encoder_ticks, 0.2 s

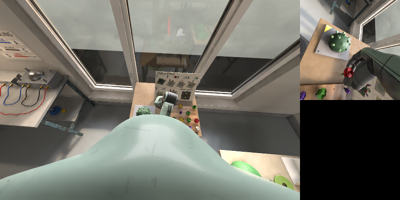R joints 17 -1 121 14 -103 -78, 463 -91 170, 4 -42 -91, 49 80 -35, 33, tips 20 29 148, 31 82 150, 7 81 149, -14 52 68. Torso joints 764. Base. Camera 96 4 943, 49 3 -87, 6 -100 0
2242,2037,3426,2207,872,1164,33,20,29,148,31,82,150,7,81,149,-14,52,68,764,0,0,2048

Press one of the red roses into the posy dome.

2147,2025,3443,2199,862,1166,18,23,63,137,28,63,145,7,66,143,-14,52,68,764,0,0,2048
